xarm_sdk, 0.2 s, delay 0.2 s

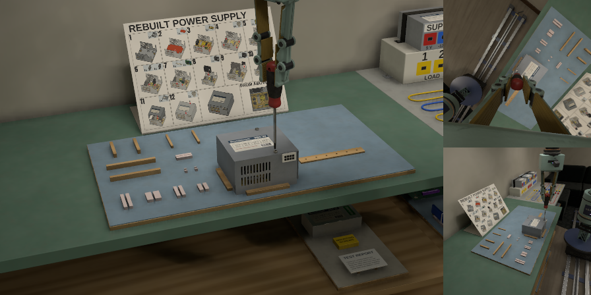R 902 -93 289, 0 1 -100, 73 -69 -1, 30. Base. Camera 914 1263 816, 7 -89 -46, -100 -6 -3
arm.set_servo_cartesian([901.7, -93.0, 289.2, -179.6, -0.3, 46.5])
arm.set_gripper_position(147)
base.move(0.0, 0.0, 0.0)

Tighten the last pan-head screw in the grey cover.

arm.set_servo_cartesian([900.5, -91.3, 289.1, -179.1, -0.4, 84.8])
arm.set_gripper_position(102)
